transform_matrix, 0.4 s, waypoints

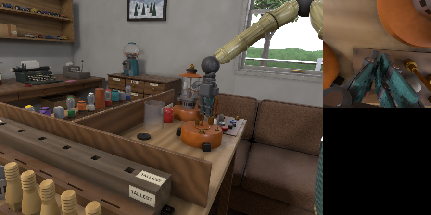R 684 -206 65, -1 0 -100, 4 -100 0, 5. Camera 170 701 358, 64 -72 -27, -73 -68 5
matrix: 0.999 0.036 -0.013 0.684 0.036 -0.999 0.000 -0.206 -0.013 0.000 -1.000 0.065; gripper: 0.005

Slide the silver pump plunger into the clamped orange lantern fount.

matrix: 0.999 0.035 -0.010 0.675 0.035 -0.999 -0.001 -0.193 -0.010 0.001 -1.000 0.130; gripper: 0.000
